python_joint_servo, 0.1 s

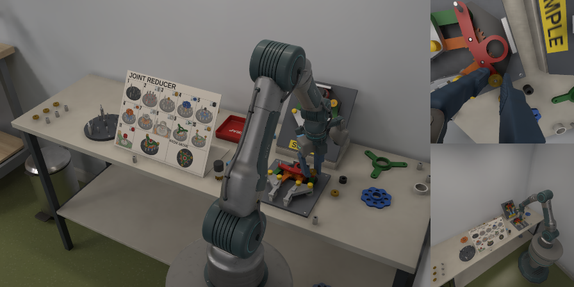R joints -8 25 116 -6 35 130, 520 52 909, 8 -5 -100, 88 -47 9, 26. Torso joints 143. Base. Camera -573 -523 1911, 59 56 -59, 66 -75 -5
arm.servo_j([-0.134, 0.430, 2.024, -0.097, 0.616, 2.271])
arm.gripper.move(0.026)
torso.move(0.143)
base.move(0.000, 0.000, 0.000)

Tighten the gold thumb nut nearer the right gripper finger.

arm.servo_j([-0.141, 0.440, 2.012, -0.146, 0.648, 2.751])
arm.gripper.move(0.000)
